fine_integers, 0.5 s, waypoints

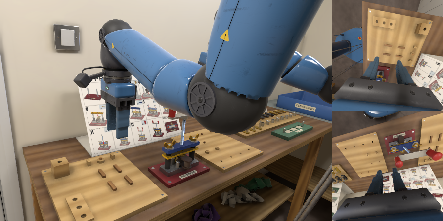R 467 -88 1061, 20 -1 -98, 5 100 0, 28. L 482 216 984, 0 0 -100, 100 -3 0, 47. Base. Camera 2 450 1204, 74 -60 -30, -61 -79 7
46743,-8820,106146,710,29384,-34,2806,48190,21577,98408,22508,21913,-105,4725,0,0,0

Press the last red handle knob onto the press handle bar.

47937,-18934,100072,725,30973,-34,4706,48195,21518,98410,22514,21917,-100,4725,7,9,4
